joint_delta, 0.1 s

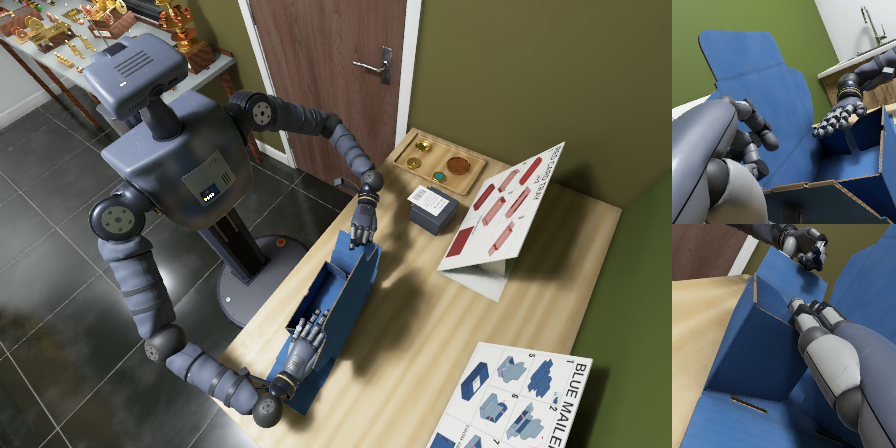R joints 38 29 -36 59 116 -85 -89, 517 -133 10, -16 57 -81, -1 82 58, 28, tips 50 105 74, 27 143 97, 4 154 102, -18 145 97, -40 123 85. L joints 14 50 -26 106 123 -40 -61, 476 130 118, 14 -70 -70, -44 59 -68, 31, tips 14 -14 108, 16 -77 108, 6 -44 74, -10 -41 67, -21 -40 60. Torso joints 661. Base. Camera 778 -205 969, -39 37 -84, 79 60 -9

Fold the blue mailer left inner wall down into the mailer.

R502495495484497495503501t502499500i500501500m500500499r500499500l500498503 L589481432506444481528496t504497498i500500500m500500499r500501499l499500499 T498 B500500500
